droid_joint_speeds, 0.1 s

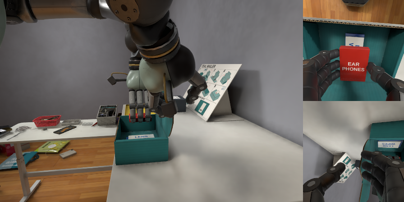R joints 104 54 -125 100 -19 12 -29, 638 -165 190, 38 62 -69, -93 26 -28, 30, tips 0 -25 145, 23 23 147, 0 23 147, -23 23 147. L joints 95 8 -111 79 -71 9 71, 562 20 107, 0 -1 -100, 0 100 -1, 47, tips 0 33 144, 23 -32 146, 0 -32 146, -23 -31 147. Torso joints 819. Base. Camera 538 -509 269, 12 97 -22, 99 -12 -1

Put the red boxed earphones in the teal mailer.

[0.00, 0.00, 0.00, 0.00, 0.00, 0.00, 0.00, 0.76, 0.000, 0.000, 0.000, 0.000, 0.000, 0.000, 0.000, 0.000, 0.000, 0.000, 0.000, 0.000, -0.27, -0.09, -0.11, -0.23, 0.18, -0.15, -0.10, 0.74, 0.000, 0.000, 0.000, 0.000, 0.000, 0.000, 0.000, 0.000, 0.000, 0.000, 0.000, 0.000, 0.001, 0.000, 0.000, 0.00]
